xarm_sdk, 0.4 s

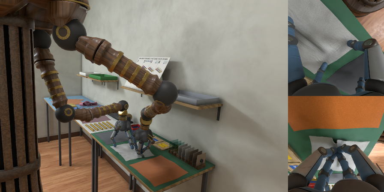R 592 -115 32, 3 20 -98, -61 78 15, 0, tips 0 -8 179, 15 3 177, 2 7 180, -10 1 178. L 583 77 21, 0 -6 -100, -99 14 0, 103, tips 0 61 180, 146 0 158, -1 -62 180, -146 0 157. Base. Camera -210 -1042 627, 65 74 -17, 76 -65 5
right.set_servo_cartesian([591.8, -115.3, 31.7, 171.6, 8.4, -143.1])
right.set_gripper_position(0)
right.move_thumb(0.0, -7.6, 179.0)
right.move_index(14.7, 3.3, 177.1)
right.move_middle(2.0, 7.2, 179.6)
right.move_ring(-9.8, 1.4, 178.3)
left.set_servo_cartesian([583.0, 77.1, 21.2, -179.8, -3.2, -98.0])
left.set_gripper_position(450)
left.move_thumb(0.0, 61.3, 179.7)
left.move_index(145.6, -0.2, 157.7)
left.move_middle(-1.2, -61.8, 180.3)
left.move_ring(-146.2, 0.1, 157.4)
base.move(0.0, 0.0, 0.0)

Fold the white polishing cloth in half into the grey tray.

right.set_servo_cartesian([591.7, -115.3, 31.8, 171.6, 8.4, -143.1])
right.move_thumb(0.0, 17.5, 161.5)
right.move_index(-16.6, -0.1, 155.4)
right.move_middle(0.2, -28.4, 150.6)
right.move_ring(24.2, 0.0, 153.0)
left.set_servo_cartesian([596.2, 74.2, 34.9, -180.3, -3.3, -99.2])
left.set_gripper_position(395)
left.move_thumb(0.0, 55.2, 178.8)
left.move_index(145.9, -0.2, 157.4)
left.move_middle(-0.3, -55.7, 179.4)
left.move_ring(-145.6, 0.1, 157.6)
base.move(0.1, 0.1, 0.0)
